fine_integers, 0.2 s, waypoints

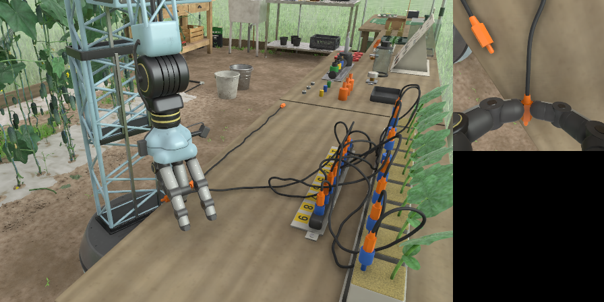R 608 -248 31, 5 -1 -100, 99 -14 5, 6, tips 0 -18 158, 30 116 164, 0 12 161, -30 115 165. Base. Camera 1195 -618 495, -66 60 -45, 67 74 1
60772,-24846,3088,23466,20290,478,597,0,-1756,15793,3034,11597,16415,0,1170,16063,-3034,11494,16470,0,0,0

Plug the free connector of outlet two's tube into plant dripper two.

60798,-24861,6678,23476,20299,476,0,0,-1116,15482,3034,11310,16604,0,-80,15310,-3034,11281,16639,-5,0,-2
